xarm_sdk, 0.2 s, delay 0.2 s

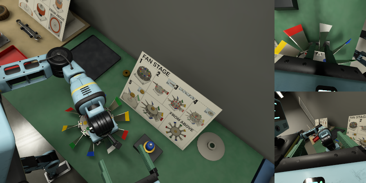R 418 -197 1266, 6 100 -7, 95 -8 -31, 110. L 417 -43 935, 0 1 -100, -100 -2 0, 31. Base. Camera 369 -263 1828, 29 35 -89, 86 -50 9
right.set_servo_cartesian([417.6, -196.6, 1266.2, -102.4, -71.3, 8.1])
right.set_gripper_position(850)
left.set_servo_cartesian([416.7, -42.6, 934.6, 180.0, 0.6, -88.7])
left.set_gripper_position(242)
base.move(0.0, 0.0, 0.0)

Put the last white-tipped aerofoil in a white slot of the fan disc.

right.set_servo_cartesian([417.4, -196.6, 1266.1, -102.4, -71.3, 8.1])
left.set_servo_cartesian([416.7, -42.5, 925.2, 180.0, 0.5, -88.7])
left.set_gripper_position(3)
base.move(-0.1, -0.1, 0.0)
